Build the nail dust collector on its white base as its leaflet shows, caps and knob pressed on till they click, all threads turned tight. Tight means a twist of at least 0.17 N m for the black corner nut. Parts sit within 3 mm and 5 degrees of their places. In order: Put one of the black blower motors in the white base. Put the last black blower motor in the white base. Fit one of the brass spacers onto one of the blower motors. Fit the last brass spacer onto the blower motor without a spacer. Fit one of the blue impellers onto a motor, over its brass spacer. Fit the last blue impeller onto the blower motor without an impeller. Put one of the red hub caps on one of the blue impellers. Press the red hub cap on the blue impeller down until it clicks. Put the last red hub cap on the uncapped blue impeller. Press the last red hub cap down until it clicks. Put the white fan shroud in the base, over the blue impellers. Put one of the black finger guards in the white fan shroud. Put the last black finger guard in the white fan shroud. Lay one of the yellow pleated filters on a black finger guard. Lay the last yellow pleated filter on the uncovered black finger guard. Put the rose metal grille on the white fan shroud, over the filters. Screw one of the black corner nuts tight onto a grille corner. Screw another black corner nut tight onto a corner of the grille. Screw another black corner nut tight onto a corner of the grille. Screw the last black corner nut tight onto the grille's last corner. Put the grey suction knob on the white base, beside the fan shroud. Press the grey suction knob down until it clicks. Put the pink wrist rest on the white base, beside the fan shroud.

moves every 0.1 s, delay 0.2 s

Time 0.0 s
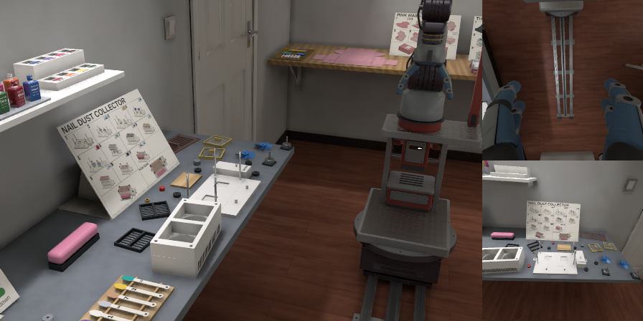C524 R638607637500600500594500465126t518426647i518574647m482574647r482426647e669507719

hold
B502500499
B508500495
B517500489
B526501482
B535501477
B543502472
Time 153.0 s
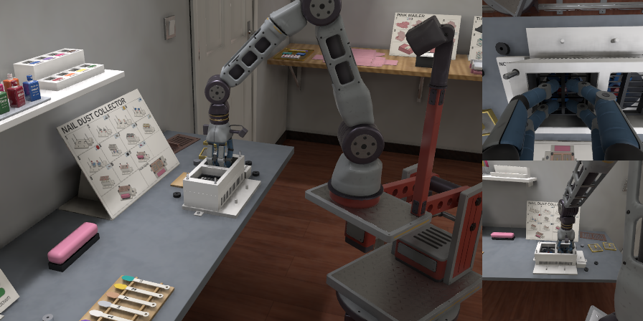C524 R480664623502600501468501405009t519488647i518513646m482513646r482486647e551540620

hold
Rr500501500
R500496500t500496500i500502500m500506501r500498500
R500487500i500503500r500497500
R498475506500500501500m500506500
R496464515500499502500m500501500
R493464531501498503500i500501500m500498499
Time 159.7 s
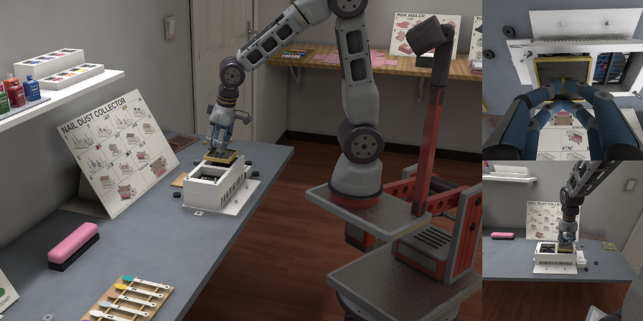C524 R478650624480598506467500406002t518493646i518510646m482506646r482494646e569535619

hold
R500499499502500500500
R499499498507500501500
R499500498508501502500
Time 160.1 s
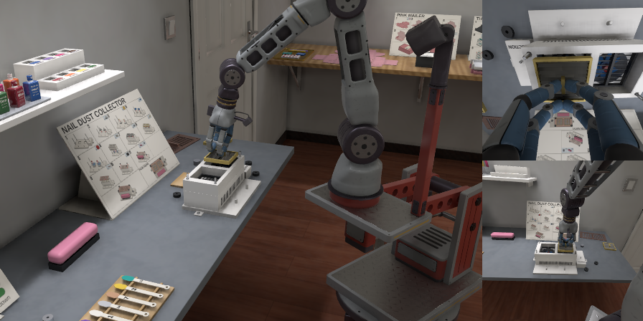C524 R478650625480598506467499406003t518492646i518510646m482506646r482494646e568536619

R499502499
R500503500
R500504500
R501503499
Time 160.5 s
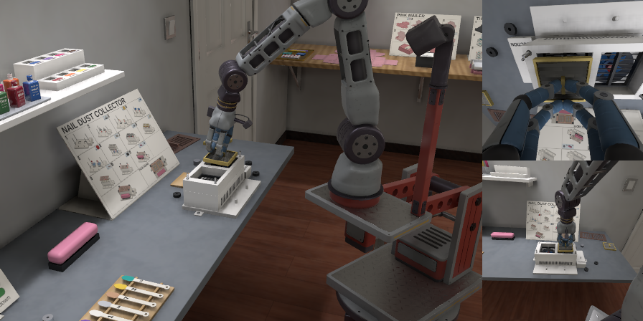C524 R477650624479597514466506406003t518492646i518510646m482506646r482494646e568536618

R502502497
R503501497
R501502498499500499500
R500503500497500499500
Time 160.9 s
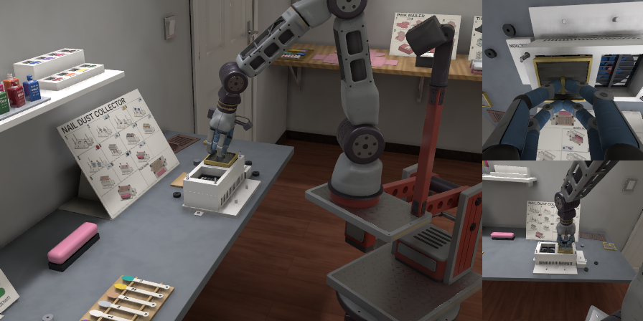C524 R478651623479597514466506406003t518492646i518510646m482506646r482494646e567536618

R499504501496500498500
R500504502496500498500
R499506502496500498500
R499506502497500499500
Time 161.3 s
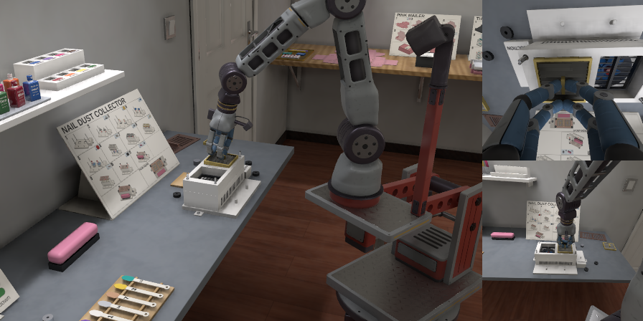C524 R478653623481598510466503406003t518492647i518510646m482506646r482494646e567536618

R499506501498500499500
R499505501
R499505501
R500505500
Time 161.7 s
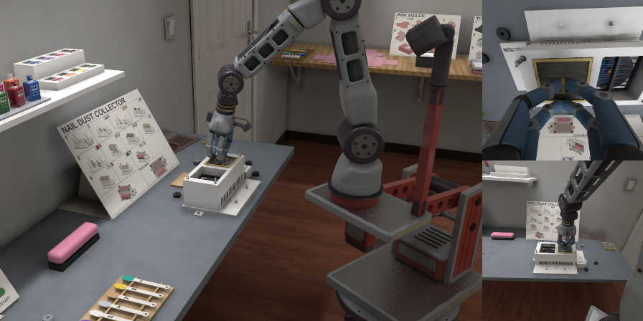C524 R477655624482598507466500406003t518492647i518510646m482506646r482494646e564536619

R500505500
R500505500
R500506500
R500505500
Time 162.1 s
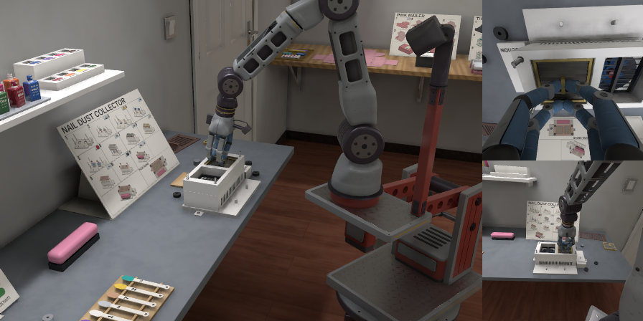C524 R477657624482598507466500406003t518492647i518510646m482506646r482494646e562537619

hold
Rt500504498
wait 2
Rt500502499i500497499m500497499r500504499
Rt500501500i500499500m500499500r500501500
Rt500499500i500501500m500501500r500499500
hold
Rt500499500i500501500m500501500
Rt500499500i500501500r500499500
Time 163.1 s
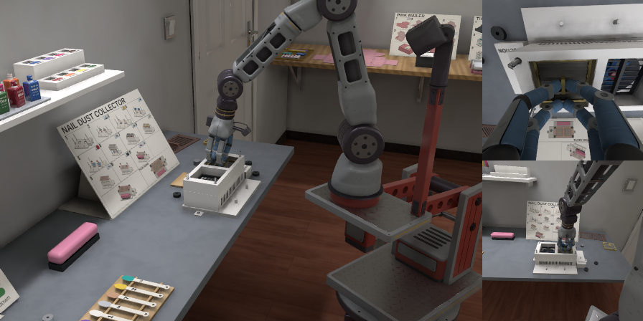C524 R477658624482598507466500406005t518491646i518512646m482508647r482493647e561537619

Rt500496500i500504500m500504500r500496500
Rt500492500i500508500m500507500r500492500
Rm500507500
Ri500504500
Rt500498500
Ri500501501r500499500
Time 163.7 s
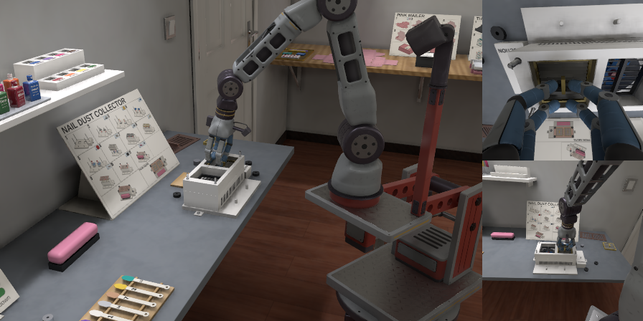C524 R477658624482598507466500406017t518484646i518518646m482513647r482486647e561537619

Rt500500501i500499501
Rt500501500i500499500m500498499r500502499
Rt500505499i500494498m500493498r500507498
Rt500508497i500489496m500489496r500511496
R500495502t500500501i500499501m500503501r500497501
R500487505t500497501i500503502
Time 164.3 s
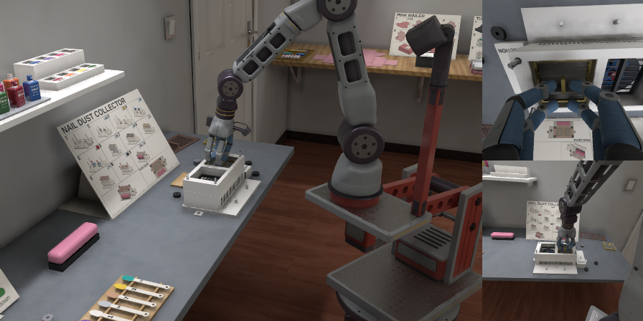C524 R477658624482598507466500406017t518484646i518517646m482513646r482487646e561537619

R499485507i500505502
R499492505i500502501
Rt500499500i500501500m500501500
hold
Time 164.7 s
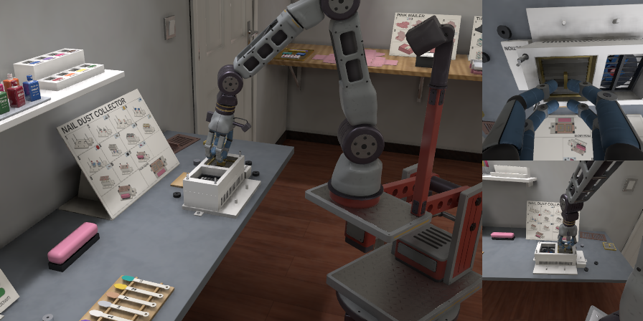C524 R477655626482598507466500406015t518485646i518515646m482515646r482485647e564536619

R500499500
R500494502
R500487506
R498484520500501500500
R497486535500502500500
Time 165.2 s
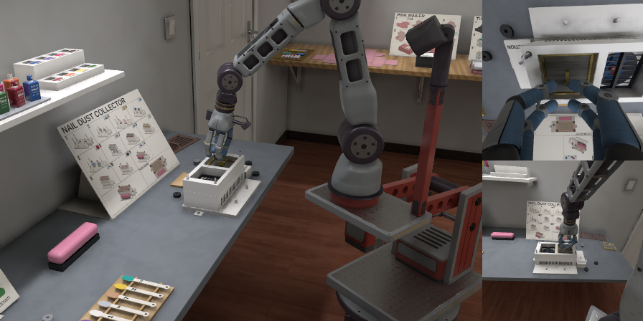C524 R477653626482598507466500406016t518484646i518516646m482516646r482484647e564536619

R496491550500502500500
R496494559500502500500
R496498563500503500500
R496501564501503501500
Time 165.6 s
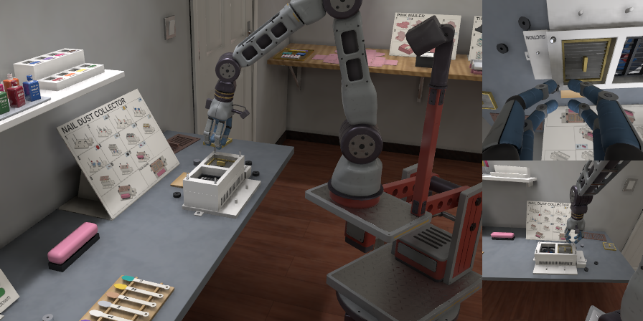C524 R476648639482598507465500406016t518484646i518516646m482516646r482484647e566536622

R495505564501503501500
R495507564501503501500
R495511562501503500500
R496514562501503500500
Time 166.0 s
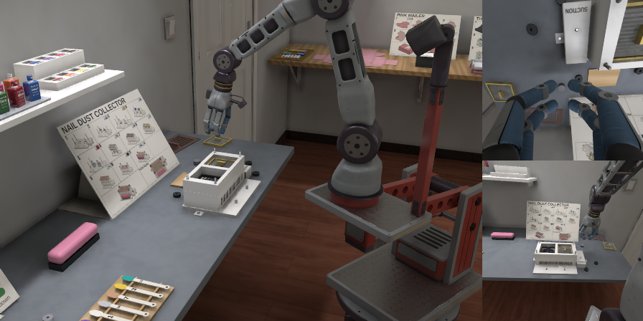C524 R474648664482598507461499408017t518484646i518516646m482516646r482484647e561538630

R496518561501503500500
R496520561501503501500
R496522559501503501500
R496523558501503500500
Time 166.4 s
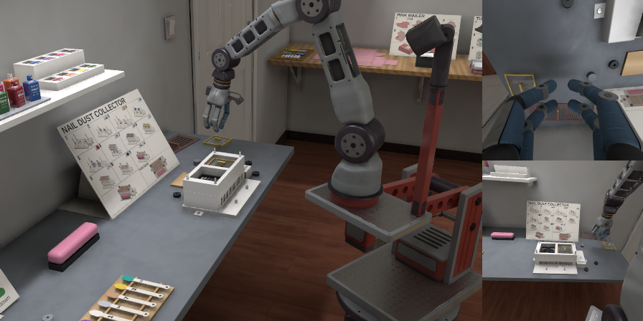C524 R473653689482598508457499409017t518484646i518516646m482516646r482484647e552543641

R496523553501503500500
R496523545
R498520531
R499517518501501501500
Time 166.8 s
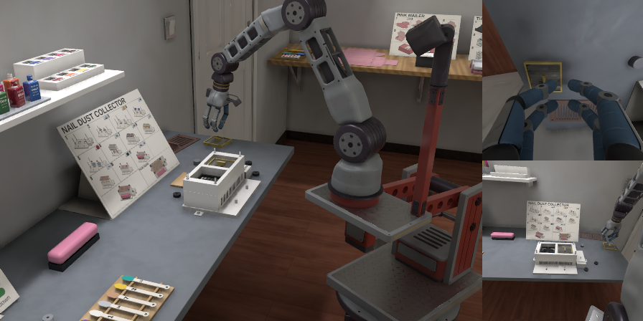C524 R471662712482598509454500411017t518484646i518516646m482516646r482484647e544551655

R500510508
hold
hold
hold
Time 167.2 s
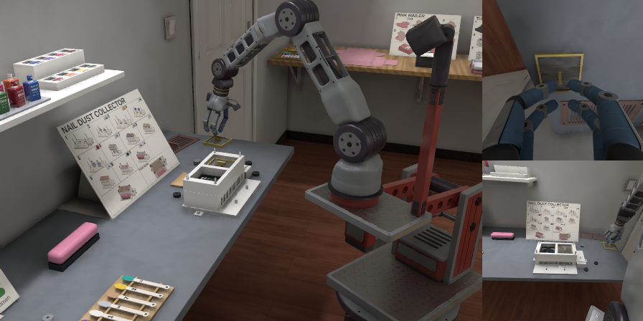C524 R471669721482598510453500412017t518484646i518516646m482516646r482484647e540556662

R500504501
R500509502500500499500
R500513502
R500513501
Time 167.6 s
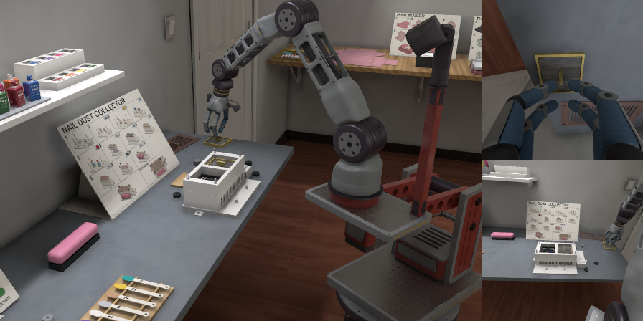C524 R471670722481598510453500412017t518484646i518516646m482516646r482484647e540556662

R501513501
R501511500
R500506500
hold
